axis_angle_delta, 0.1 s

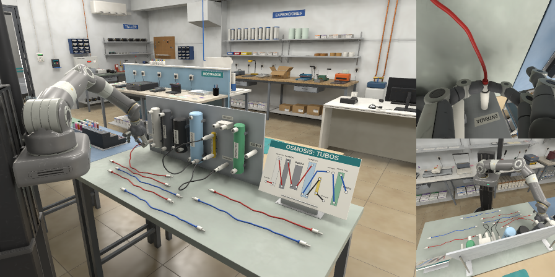R 424 721 78, 15 36 -92, -46 85 26, 6, tips 0 -16 157, 30 94 176, 0 13 161, -30 95 176. Base. Camera 233 -1011 670, 33 89 -31, 94 -35 -1

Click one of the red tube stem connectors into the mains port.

position: 0.0 -0.2 0.1; rotation: -0.30 -0.21 -0.93 0.1; gripper: 0.0; thumb: 0.0 1.6 -1.0; index: 0.0 0.0 0.1; middle: 0.0 -2.7 -2.0; ring: 0.0 -0.1 0.0
base: 0.0 0.0 0.0
